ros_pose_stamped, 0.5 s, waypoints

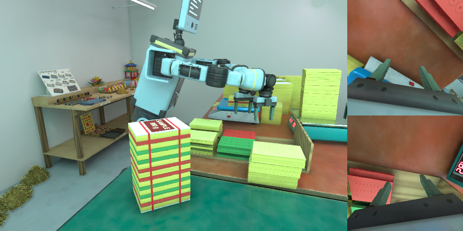R 607 -229 112, 1 -3 -100, 96 29 0, 76. L 507 -94 111, -1 2 -100, -96 -29 0, 76. Base. Camera 381 -1465 464, -22 94 -27, 98 22 -2
right_pose: {position: {x: 0.6067, y: -0.2289, z: 0.1125}, orientation: {x: 0.594, y: 0.804, z: -0.008, w: 0.012}}
right_gripper: {position: 0.0761}
left_pose: {position: {x: 0.5067, y: -0.0940, z: 0.1112}, orientation: {x: -0.803, y: 0.596, z: 0.009, w: 0.005}}
left_gripper: {position: 0.0757}
base: {forward: 0.0000, left: 0.0000, turn_left: 0.000}

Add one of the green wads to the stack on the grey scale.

base: {forward: 0.0095, left: -0.0291, turn_left: -0.133}
